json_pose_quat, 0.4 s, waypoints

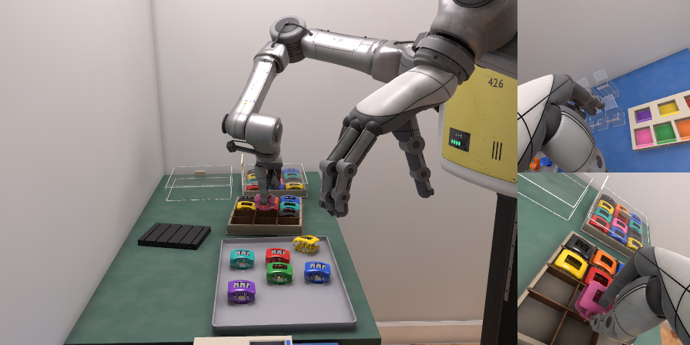R 424 -438 88, 4 4 -100, -50 -87 -5, 0, tips 17 39 134, 17 62 135, 7 49 68, -11 47 60. L 567 318 366, 0 0 -100, -100 0 0, 104, tips 9 10 133, 25 -112 135, 7 -113 135, -11 -113 131. Base. Camera 887 803 566, -32 -90 -29, -94 35 -2
{"right": {"position": [0.424, -0.438, 0.088], "rotation": [0.023, -0.966, 0.257, -0.013], "gripper": 0.000, "thumb": [0.017, 0.039, 0.134], "index": [0.017, 0.062, 0.135], "middle": [0.007, 0.049, 0.068], "ring": [-0.011, 0.047, 0.060]}, "left": {"position": [0.567, 0.318, 0.366], "rotation": [0.001, 0.707, -0.707, 0.000], "gripper": 0.104, "thumb": [0.009, 0.010, 0.133], "index": [0.025, -0.112, 0.135], "middle": [0.007, -0.113, 0.135], "ring": [-0.011, -0.113, 0.131]}, "base": [0.000, 0.000, 0.000]}

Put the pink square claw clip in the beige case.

{"right": {"position": [0.415, -0.453, 0.085], "rotation": [0.022, -0.979, 0.204, -0.010], "thumb": [0.018, 0.049, 0.131], "index": [0.019, 0.052, 0.131]}, "left": {"position": [0.567, 0.318, 0.365]}}
